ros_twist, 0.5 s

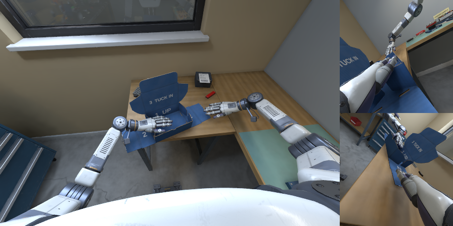R 549 -380 867, 18 17 -97, 19 96 20, 28, tips 56 104 74, 27 141 101, 4 154 102, -17 141 102, -39 121 88. L 472 18 868, -5 -47 -88, -20 87 -45, 32, tips 59 -102 74, 27 -144 96, 5 -154 102, -18 -144 98, -40 -123 85. Base. Head -7 52. Camera 121 -9 1502, 61 -7 -79, -12 -99 0

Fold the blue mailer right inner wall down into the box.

right_twist: {linear: {x: 0.066, y: 0.064, z: -0.008}, angular: {x: 0.14, y: 0.07, z: -0.05}}
right_gripper: {position: 0.028}
right_thumb: {thumb_x: 0.000, thumb_y: 0.000, thumb_z: 0.000}
right_index: {index_x: 0.000, index_y: 0.000, index_z: 0.000}
right_middle: {middle_x: 0.000, middle_y: 0.000, middle_z: 0.000}
right_ring: {ring_x: 0.000, ring_y: 0.000, ring_z: 0.000}
right_little: {little_x: 0.000, little_y: 0.000, little_z: 0.000}
left_twist: {linear: {x: 0.000, y: 0.000, z: 0.000}, angular: {x: 0.00, y: 0.00, z: 0.00}}
left_gripper: {position: 0.032}
left_thumb: {thumb_x: -0.009, thumb_y: -0.005, thumb_z: -0.003}
left_index: {index_x: 0.000, index_y: 0.000, index_z: 0.000}
left_middle: {middle_x: 0.000, middle_y: 0.000, middle_z: 0.000}
left_ring: {ring_x: 0.000, ring_y: 0.000, ring_z: 0.000}
left_little: {little_x: 0.000, little_y: 0.000, little_z: 0.000}
cmd_vel: {linear: {x: 0.000, y: 0.000}, angular: {z: 0.000}}
head: {pan: 0.00, tilt: 0.00}
